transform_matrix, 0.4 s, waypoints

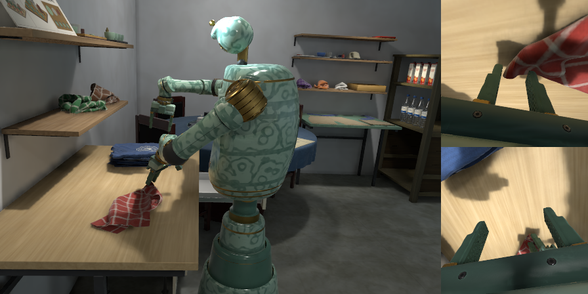R 402 -388 1045, 15 1 -99, -99 0 -15, 81. L 409 -180 842, 40 -18 -90, 40 92 0, 35. Base. Camera 153 1247 1397, -3 -97 -26, -100 2 5
right matrix: 0.000 -0.989 0.148 0.402 -1.000 0.002 0.009 -0.388 -0.009 -0.148 -0.989 1.045; gripper: 0.081
left matrix: -0.825 0.400 0.400 0.409 0.358 0.917 -0.178 -0.180 -0.438 -0.003 -0.899 0.842; gripper: 0.035
base: 0.000 0.000 0.000

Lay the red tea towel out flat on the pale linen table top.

right matrix: 0.000 -0.989 0.149 0.402 -1.000 0.001 0.009 -0.388 -0.009 -0.149 -0.989 1.045
left matrix: -0.924 0.150 0.352 0.404 0.131 0.988 -0.077 -0.175 -0.359 -0.025 -0.933 0.906; gripper: 0.040
